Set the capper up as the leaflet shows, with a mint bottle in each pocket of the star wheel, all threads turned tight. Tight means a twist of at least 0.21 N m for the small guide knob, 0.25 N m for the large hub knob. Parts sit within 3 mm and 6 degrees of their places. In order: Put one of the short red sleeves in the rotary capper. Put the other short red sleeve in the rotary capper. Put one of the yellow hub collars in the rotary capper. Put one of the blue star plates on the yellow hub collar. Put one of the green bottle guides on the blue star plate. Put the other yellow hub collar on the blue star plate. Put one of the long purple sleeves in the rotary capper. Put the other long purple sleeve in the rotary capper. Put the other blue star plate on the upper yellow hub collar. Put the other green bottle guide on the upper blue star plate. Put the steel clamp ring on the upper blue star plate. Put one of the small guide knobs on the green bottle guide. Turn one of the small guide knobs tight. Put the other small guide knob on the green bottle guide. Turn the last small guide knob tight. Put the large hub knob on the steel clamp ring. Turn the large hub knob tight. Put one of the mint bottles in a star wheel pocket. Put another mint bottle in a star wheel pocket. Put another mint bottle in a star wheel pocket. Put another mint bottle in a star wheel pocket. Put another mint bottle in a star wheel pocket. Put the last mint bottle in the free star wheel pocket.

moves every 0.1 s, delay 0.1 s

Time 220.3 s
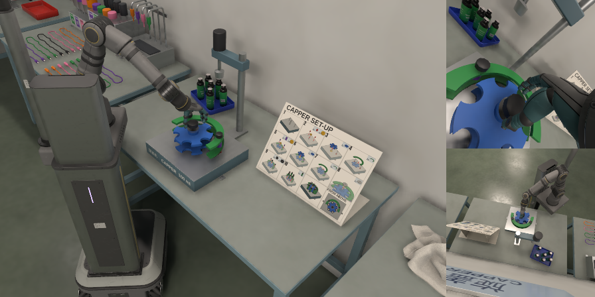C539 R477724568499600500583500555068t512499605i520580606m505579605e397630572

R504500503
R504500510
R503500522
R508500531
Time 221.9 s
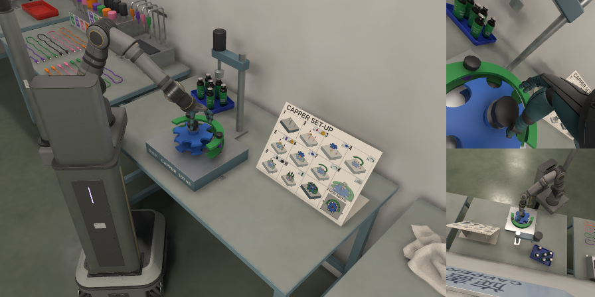C539 R480724569500600500583500555078t501493602i520584605m505583605e400632571

R512500535t512503502
R526501524t512510504
R534501506t505512504
R531501488t499511503
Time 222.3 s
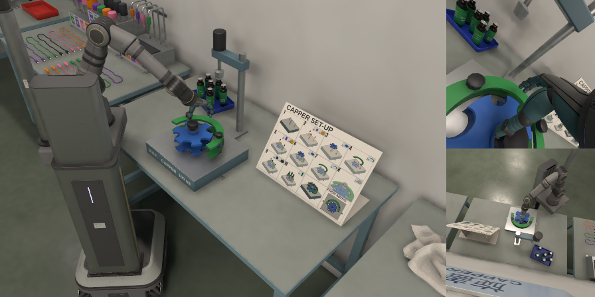C539 R483724579500600500583500555081t519489603i520584605m505583605e400631573

R521500473t496509502
R505500467t491506501
R488500468t490500500
R474501479t490494499
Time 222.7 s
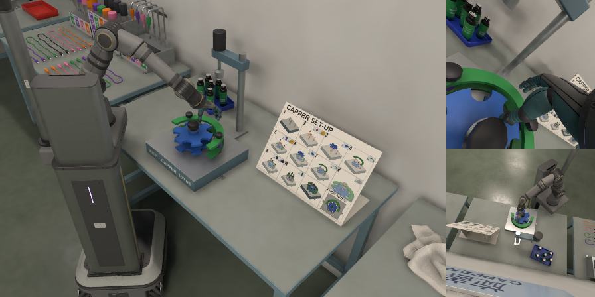C539 R490724572500600500584500555065t518506606i520584605m505583605e406635572

R465502495500499500500t494488498
R468501513t500486498
R477501528t505487498
R494500535t509493500
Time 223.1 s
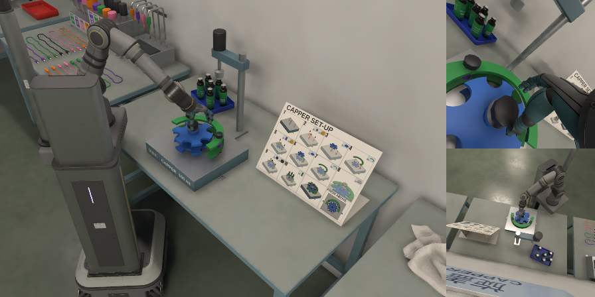C539 R481725569500600500583500556077t501493602i520584605m505583605e401632571

R511500534t512501502
R526500523t510507503
R534500507t505513504
R531500488t499514504
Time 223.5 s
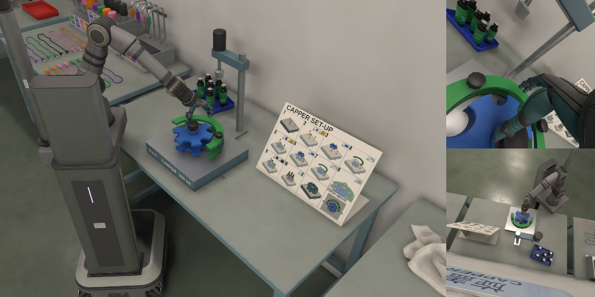C539 R483725578500600500583500556081t519485602i520584605m505583605e400632573

R521500474t496511503
R505501467t491508502
R488501467t489501500
R474501478t490494499
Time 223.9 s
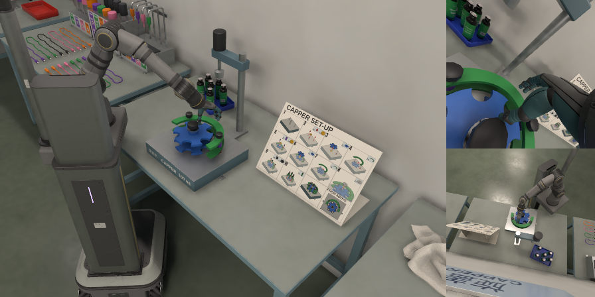C539 R490725572500600500583500555064t520507606i520584605m505583605e406635572

R465502494t491488498
R467502513t498484498
R477501529t504486498
R494500535t508492499
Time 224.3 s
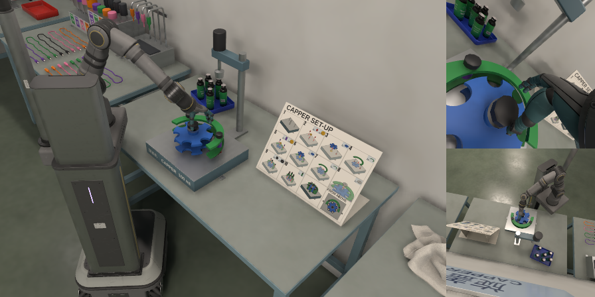C539 R480725569500600500583500556077t501494603i520584605m505583605e401632571

R512500534t511500502
R526500523t510506503
R535500507t504510503
R531500488t498513504e522512491
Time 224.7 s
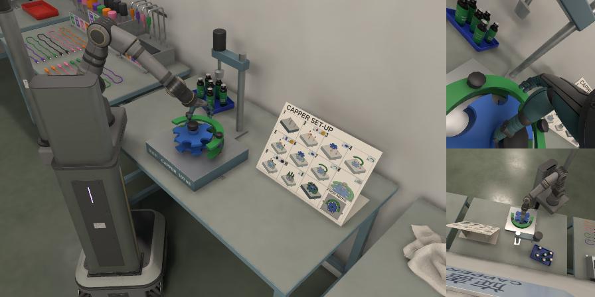C539 R483725579500600500583500556081t519485602i520584605m505583605e400632573

R521500473t495511503
R505501466t490507502
R488502467t488500500
R474501479t488493498
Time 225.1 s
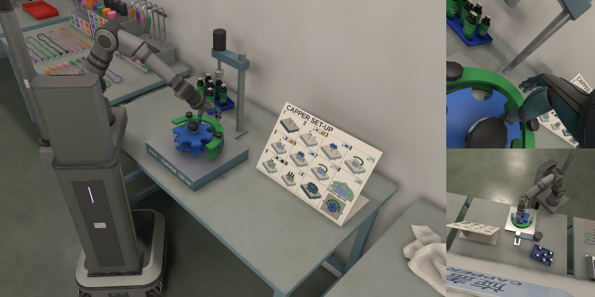C539 R490725572500600500583500555064t520507606i520584605m505583605e406635571

R465501494t490487497
R467501505t497482497
R477501509t503483498
Rt508487499
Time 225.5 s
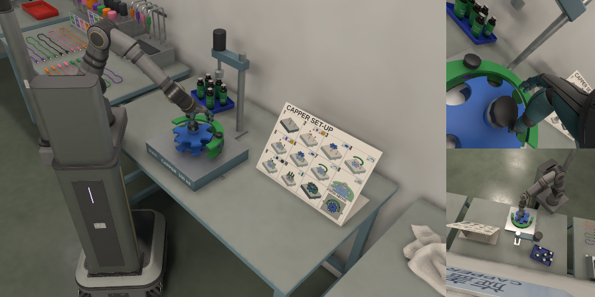C539 R481725568500600500583500556073t500498603i520584605m505583605e401632570

Rt510494500
Rt510498500
Rt508501501
Rt504503501i500498500m500498500
